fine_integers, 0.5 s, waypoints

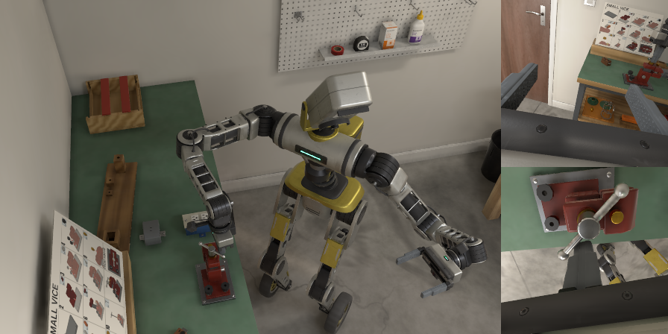R 490 -98 155, 0 0 -100, -59 -81 0, 0. L 326 445 250, 82 -57 -7, -58 -82 -5, 110. Base. Camera 1241 494 1497, -59 -38 -71, -55 84 0
49012,-9830,15462,29817,-9775,-29,0,32591,44497,25048,19440,-6646,18388,11000,0,0,0

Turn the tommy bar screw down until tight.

53384,-11826,15384,29851,-9783,7,0,32595,44526,25034,19436,-6643,18384,11000,11,-1,-2
